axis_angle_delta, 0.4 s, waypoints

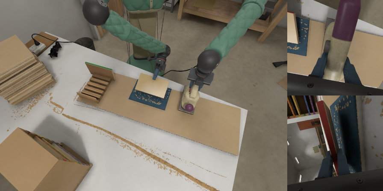R 732 18 875, 86 -41 -31, -30 10 -95, 11. L 893 218 989, 0 0 -100, 42 91 0, 34. Base. Camera 1306 -76 1669, -49 1 -87, 8 100 -3

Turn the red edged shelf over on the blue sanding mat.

right position: -0.6 0.3 5.9; rotation: -0.85 0.40 0.34 29.2; gripper: 0.0
left position: -0.1 0.0 0.6; rotation: 0.62 -0.11 -0.77 0.2; gripper: 2.4
base: 0.0 0.0 0.0
